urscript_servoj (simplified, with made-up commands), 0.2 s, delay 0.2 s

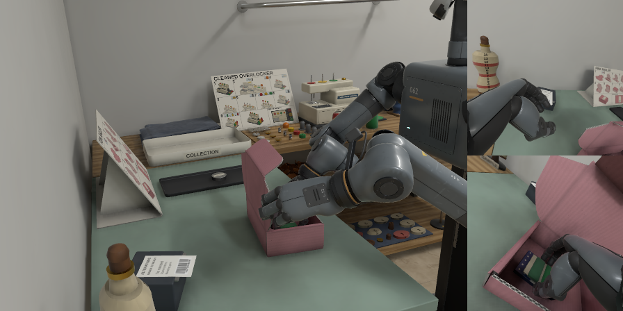R joints 42 23 -60 106 11 -93 75, 546 30 33, 2 -1 -100, 100 -6 2, 46, tips 16 13 123, 26 77 125, 6 76 125, -13 42 57. L joints 24 44 4 104 71 -67 42, 649 260 217, 11 -76 -64, -99 -10 -5, 30, tips 17 -24 124, 26 -70 125, 6 -70 125, -13 -40 66. Torso joints 548. Base. Camera 890 939 581, -21 -92 -33, -97 24 -5
right: servoj([0.7373, 0.3983, -1.0473, 1.8486, 0.1903, -1.6204, 1.3103])
right: rq_move(132)
right: set_thumb([0.016, 0.013, 0.123])
right: set_index([0.026, 0.077, 0.125])
right: set_middle([0.006, 0.076, 0.125])
right: set_ring([-0.013, 0.042, 0.057])
left: servoj([0.4211, 0.7674, 0.0693, 1.8155, 1.2416, -1.1736, 0.7247])
left: rq_move(176)
left: set_thumb([0.017, -0.024, 0.124])
left: set_index([0.026, -0.070, 0.125])
left: set_middle([0.006, -0.070, 0.125])
left: set_ring([-0.013, -0.040, 0.066])
set_torso([0.548])
set_base([0.000, 0.000, 0.0000])

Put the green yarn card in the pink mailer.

right: servoj([0.7700, 0.3918, -0.9962, 1.8955, 0.2267, -1.6969, 1.2813])
right: rq_move(84)
right: set_thumb([0.016, 0.004, 0.123])
right: set_index([0.027, 0.088, 0.125])
right: set_middle([0.006, 0.088, 0.125])
right: set_ring([-0.013, 0.041, 0.062])
left: rq_move(175)
left: set_thumb([0.017, -0.023, 0.124])
left: set_ring([-0.013, -0.041, 0.066])
set_base([0.000, 0.000, 0.0004])
